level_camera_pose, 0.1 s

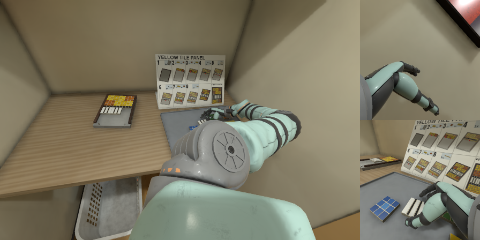R 188 532 595, -59 76 -27, -41 0 91, 41, tips 12 3 104, 13 76 105, 6 37 62. L -360 411 -300, -64 -17 75, 70 25 66, 81, tips 13 10 103, 18 -89 104, 3 -89 105. Base. Head -78 41. Camera 1402, 6 67 74, 100 -10 0
R547633399441576473459500591041t500500500i500500500m500500500 L410603175436483575570525566081t500500500i500500500m500500500 B500500500 E500500

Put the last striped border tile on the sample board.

R546636399441576473459500591041i500499500
